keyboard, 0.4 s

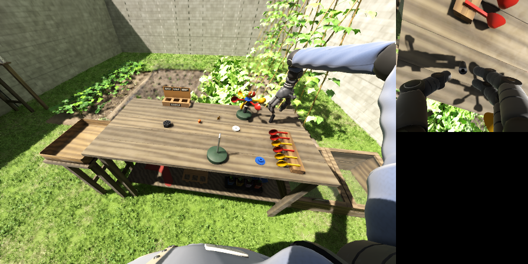R 580 566 813, 0 100 1, -98 0 -18, 48, tips 0 -36 176, 15 34 178, -15 34 178. Base. Camera 1508, 0 70 72, 100 1 0

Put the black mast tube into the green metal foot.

> a1 f8 w1 x1
